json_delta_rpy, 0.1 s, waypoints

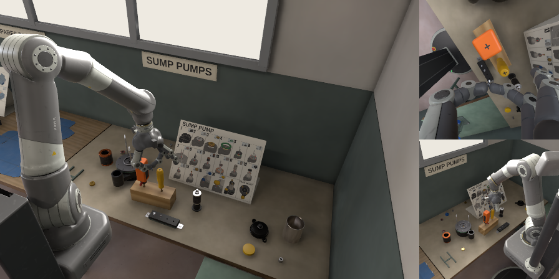R 448 -60 237, -5 -11 -99, 88 -47 0, 1, tips 0 -14 158, 30 95 176, 0 10 160, -30 95 176. Base. Camera -296 -571 1029, 76 28 -59, 37 -93 4

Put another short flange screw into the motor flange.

{"arm": {"position": {"x": 38.5, "y": 75.9, "z": 33.3}, "rotation": {"roll": 0.0, "pitch": 0.2, "yaw": 15.5}, "grip": 0.00, "thumb": {"thumb_x": 0.0, "thumb_y": 3.1, "thumb_z": -2.1}, "index": {"index_x": 0.0, "index_y": 0.7, "index_z": -0.5}, "middle": {"middle_x": 0.0, "middle_y": -5.6, "middle_z": -3.0}, "ring": {"ring_x": 0.0, "ring_y": -0.1, "ring_z": 0.0}}}
